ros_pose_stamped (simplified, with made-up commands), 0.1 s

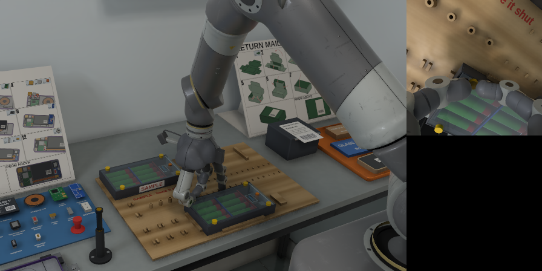R 555 101 41, -1 1 -100, 53 -85 -1, 4, tips 0 -16 158, 30 97 175, 0 12 160, -30 97 175. Camera -261 594 720, 75 -47 -47, -49 -87 7
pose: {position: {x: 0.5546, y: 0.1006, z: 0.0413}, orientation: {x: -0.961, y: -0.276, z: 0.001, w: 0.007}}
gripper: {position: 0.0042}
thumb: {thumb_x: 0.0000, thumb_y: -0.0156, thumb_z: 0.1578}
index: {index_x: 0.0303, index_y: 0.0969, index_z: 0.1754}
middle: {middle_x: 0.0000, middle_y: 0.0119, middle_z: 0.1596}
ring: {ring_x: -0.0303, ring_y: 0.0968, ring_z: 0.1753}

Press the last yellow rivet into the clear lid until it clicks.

pose: {position: {x: 0.5538, y: 0.1002, z: 0.0280}, orientation: {x: -0.961, y: -0.276, z: 0.004, w: 0.006}}
gripper: {position: 0.0000}
thumb: {thumb_x: 0.0000, thumb_y: 0.0045, thumb_z: 0.1443}
index: {index_x: 0.0303, index_y: 0.0952, index_z: 0.1758}
middle: {middle_x: 0.0000, middle_y: -0.0191, middle_z: 0.1377}
ring: {ring_x: -0.0303, ring_y: 0.0956, ring_z: 0.1760}
